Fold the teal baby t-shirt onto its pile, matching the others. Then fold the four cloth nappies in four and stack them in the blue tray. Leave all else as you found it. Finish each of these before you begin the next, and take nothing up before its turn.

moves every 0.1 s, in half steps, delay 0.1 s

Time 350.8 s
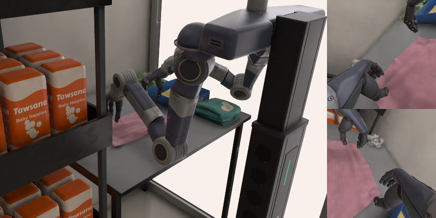C525 R495667624496600500402496518043t515520624i521576626m504578625r487579622l472581609e594648619 L458672581498600502556503417038t515479624i521427625m504425625r487424622l472422609e514660505

R506522497500534498500t500499500i500499500m500499500r500497500l500497500e500510480 L485512486500492500500i500501500m500501500r500502500l500501500
R506522497500534498500m500498500 L485514486500492500500l500501500
R506522497500532498500t499500500m499500500r500498500l500497500 L485514484500490500500t500498500i500501500l500501500
R509524495500532498500t500508499i500496500m500498500 L483512484500490500500t500493499i500503499m500502499l500501500
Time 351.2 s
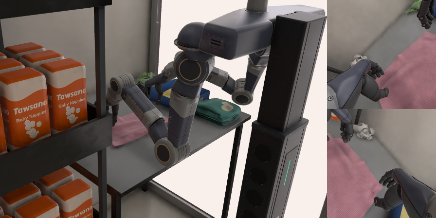C525 R496672624497600501409497542042t515519624i521575625m504576625r487576622l472578609e594651613 L454675579498600502561503421039t515480624i521426625m504426625r488426622l472423609e516660505

R508522497500532498500t500499500i501500500m500500501r500497500l500498500 L483512486500490500500t500499500i500501500m500501500r500501500l500502500
R506522497500532498500t501506500i500497500m500498500 L485514486498492500500t501494500i500504500m500502500
R504522496500528498500t500499501i500499500l500499500 L489514487498494500500t500502501i500499501m500500501
R504522496t500505499i500496499m500498499 L495514491500496500500
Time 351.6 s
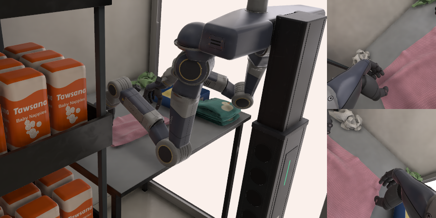C525 R497677623499600501423498563038t515521624i521574625m504575626r487573622l472576609e593654609 L450678576499600501567502426034t515477624i521428625m504427625r488427622l472425609e517660504

R502518498t500498500i500501500m500498500 L500516498
R502518500i500501500 L502518500t500502500
R502518500 L502518500
R502518498 L502518498
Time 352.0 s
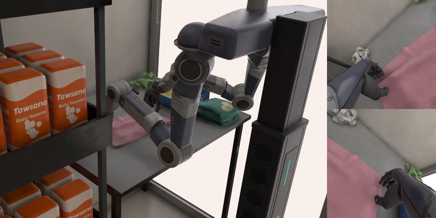C525 R497682623499600501427499568035t515523624i521572625m504573625r487573622l472575609e593654606 L449682575499600501568502427036t515478625i521427626m504427626r488427622l472425609e518660504

R502514498 L502514498
R502508498
L502502500
Rt499499500
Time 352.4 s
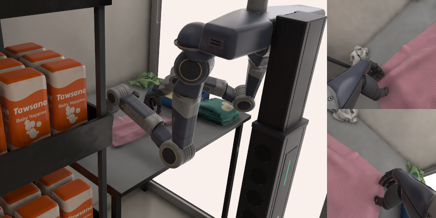C525 R498685623499600501426499568036t515522624i521573625m504572625r487573622l472575609e594655605 L449685575499600501568502427036t515479624i521427626m504427626r488427622l472425609e520660503

Rt500501500r500496500l500495500 Lt500498500i500503500m500501500r500506500l500505500
R500500500t500510498i500495499m500497499r500495500l500494500 L500502500t501490498i499507499m500503499r500507500l500507500
R500500502t501518496i500491499m500495499 Lt502482496i499510498m500505498
Rt502522494i500489498m500494498 Lt502482496i500509498m500506499r500504500
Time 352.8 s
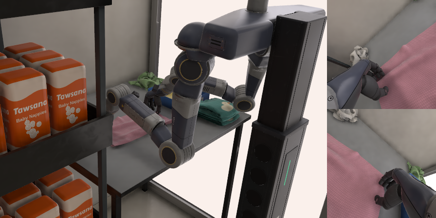C525 R498685623499600501426499568029t515526623i521570625m504571625r487569622l472570609e594655605 L449685575499600501568502427028t515474624i521432625m504429625r488432622l472431609e519660503

Rt501514496m500495499r500497500l500497500 Lt500492499i500504499l501502500
Rt500503500m500496500r500496500l500496500 Lt499501501r500503500l500503500
Rt499495503i500500501r500495500l500495500 L502496500l500503500
Rt499492503i500502501m500499501 Lt499506502i500498501m500499501r500500499l500500499
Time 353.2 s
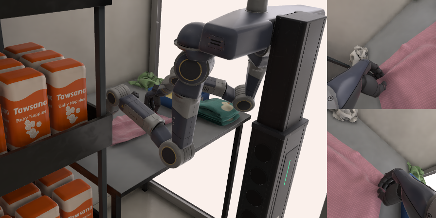C525 R497685623499600501426499568006t516542620i521561623m504565624r487565622l472567609e594655605 L449685575499600501568502427012t516463622i521438624m504434624r488436622l472434609e519660503

R500498500t500497502i500500501m500498501r500496500l500497500 L500498502t499508503i500496502m500500501r500497500l500497500
Rt500498501l500497500 Lt499507502r500497500
R500500500t500498501i500500501m500499500 L500500500t500505501
R500500500m500499500r500498500l500498500 Lt500504500
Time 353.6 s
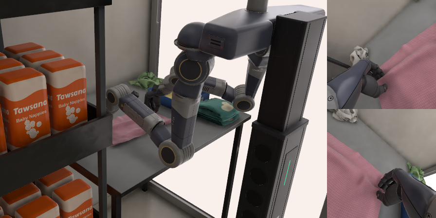C525 R497685623499600501426499568011t516537622i521562625m504563625r487560622l472562609e593655605 L449685575499600501568502427021t515470624i521434626m504434625r488434622l472432609e519660504

Rt500497501 Lt500499500i500502500r500506500l500506500
R500498500t499497501r500501500l500501500 L500500500t501493498i500505498m500502499r500507500l500507500
Rt499496501i500501500m500501500r500503500l500504500 Lt501486497i500508498m500504499
Rt499496501r500505500l500505500 Lt502482494i500509497m500505498
R502500500 Lt501487496
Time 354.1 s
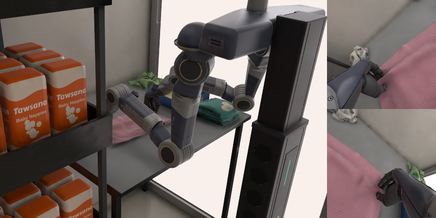C525 R497685623499600501426499568014t515534623i521563625m504562625r487561622l472563609e593655606 L449685575499600501568502427012t516464623i521439624m504436625r488440622l472438609e518660504

Rt500500501i500499500r500496500l500496500 Lt501491497i500505498m500503499r500501500l500501500
R502500500t501509498i500495499m500497500 L500498500i500505499
R500500500t502518494i500491497m500495498 Lm500502500r500501500
Rt502520493i499490497m500494498r500497499l501497500 Lm500502500r500502500l501502500
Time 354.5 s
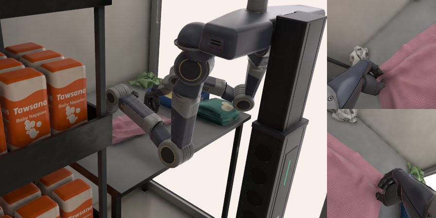C525 R497685623499600501426499568013t515534624i521562625m504563625r487560622l472562609e593655606 L449685575499600501568502427000t516456620i521442624m504439624r488441622l472439609e518660504

Rt501511496 Lt500497499i500505499
Rl500498500 Lr500502500
R502498500t501511495i500492497m501497499r500499500 L502498500t500492497i499507498m500503499l500501500
Ri500491497m501496499r500498500l500498500 Lt501491496i499507497r500501500l500501500
R500500502t501512495 L500500502t501490496i499508497
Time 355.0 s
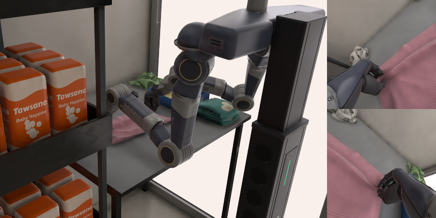C525 R497685624499600501426499568000t516543621i520558624m504558624r487557621l472559609e593655606 L449685576499600501568502427000t516456621i521443624m504441624r488443622l473441609e518660504

Rm500496499
R500500500m500496499 L500498502
R500498500t501513495i500490497r500499500l500499500 L500498500m500503499r500501500
Ll500501500
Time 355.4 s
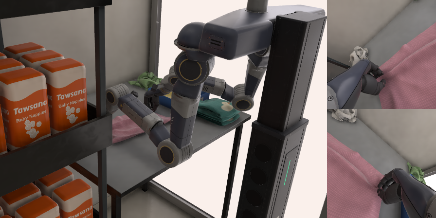C525 R496685624499600501426499568000t516543621i521558624m504558624r487555621l473557609e593655606 L448685576499600501568502427000t516456621i520442624m504441624r488444622l473442609e518660504

Rm500495499
Rt501514494i499489496m500495498r500499500l500499500
hold
Rm500495498r500499500l500499500
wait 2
R502492500504502504500t501515494 L500490500504500504500
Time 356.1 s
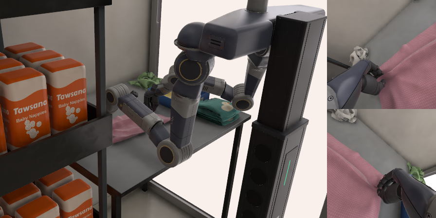C525 R496685624499600501426499568000t516543622i521558625m504556624r487553621l473555609e593654607 L448685576499600501568502427000t516456621i520442624m504442624r488445622l473443609e518660504

R502482500509502509500e511504495 L502480500509500509500
R502474500511500511500r500499500l500499500 L502474498511500511500
R502472500511500513500i499488496m501495498 L502474498513500509500
R500478504513500513500 L498478504513500511500
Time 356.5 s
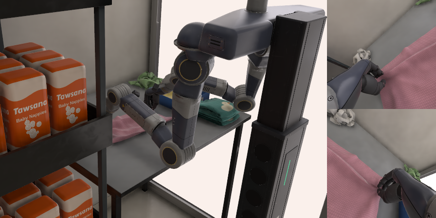C525 R496682625494600506427491568000t517544622i521558625m504556625r487553621l473555609e594655605 L448682576493600506568509427000t516456621i520442624m504442624r488445622l473443609e521660503

R493484507513500513500 L493484507513500511500
R491486511513500513500t501515493 L489486509513500511500
R491488511513500513500 L489488509515500514500
R491488509513500513500i499487496 L491488511515500514500
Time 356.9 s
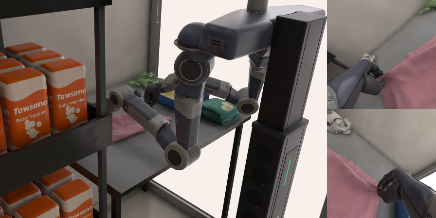C525 R494678627484598515429478567000t517544622i521558625m504556625r487552621l473554609e597657602 L446678578485598516567522429000t516456621i520442624m504442624r488445622l473443609e524661502

R491488509513500513500 L491486511513498511500
R493490507509500509500r500499500l500499500 L493490505509498509500
Rt501516493m500494498 L498496502504500504500
hold
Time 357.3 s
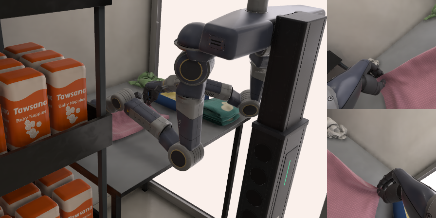C525 R492675629476594523431466564000t517543622i522557626m504556625r487552621l472554609e599658599 L444675581477594525565534432000t516456621i520442624m504442624r488445622l473443609e527661501

L502500498
Rt501517493i499487495r500499500l500499500
R502504500 L502502498
R500510502496500498500 L502510500498500498500
